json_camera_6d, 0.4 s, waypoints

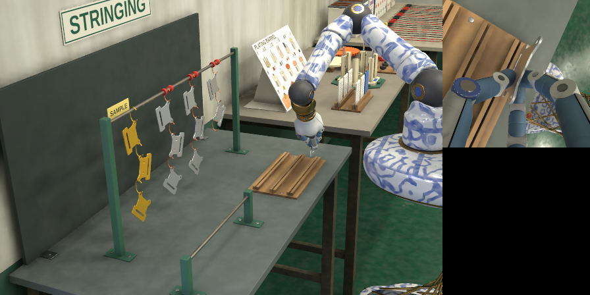R 299 -13 2011, 26 59 77, 90 13 -41, 0, tips 0 -8 147, 6 5 146, -6 5 146. Base. Camera 855, -4 -92 -38
{"arm": {"position": [0.299, -0.013, 2.011], "rotation": [0.341, -0.798, 0.497, 0.904, 0.134, -0.405], "gripper": 0.000, "thumb": [0.000, -0.008, 0.147], "index": [0.006, 0.005, 0.146], "middle": [-0.006, 0.005, 0.146]}, "base": [0.000, 0.000, 0.000]}

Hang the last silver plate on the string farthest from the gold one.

{"arm": {"position": [0.298, -0.048, 1.996], "rotation": [0.341, -0.799, 0.495, 0.904, 0.133, -0.407], "gripper": 0.002, "thumb": [0.000, 0.006, 0.139], "index": [-0.009, -0.006, 0.136], "middle": [0.009, -0.006, 0.136]}, "base": [0.000, 0.000, 0.000]}
